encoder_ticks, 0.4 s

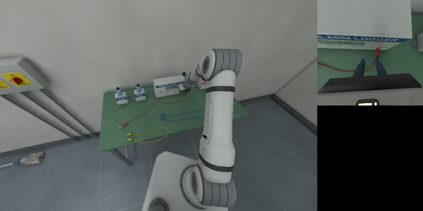R joints -12 44 96 18 17 -41, 704 157 84, 38 17 -91, 59 -80 9, 31. Torso joints 531. Base. Head 16 52. Camera -4 171 736, 60 17 -78, 28 -96 0
1912,2545,3140,2251,2242,1577,31,531,0,0,2048,2230,2636

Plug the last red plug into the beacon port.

1832,2484,3254,2419,2235,1309,31,531,0,0,2048,2229,2636
